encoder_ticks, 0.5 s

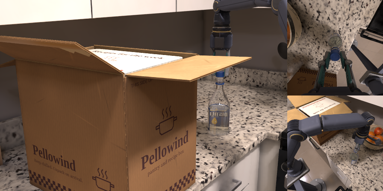R joints 37 33 11 65 -6 82 -137, 535 -255 233, 0 -1 -100, -94 -33 0, 30. Camera -44 852 491, 62 -73 -27, -77 -64 -2
2468,2421,2169,2789,1979,2986,495,30

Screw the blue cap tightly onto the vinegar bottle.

2468,2416,2170,2824,1979,2957,499,0
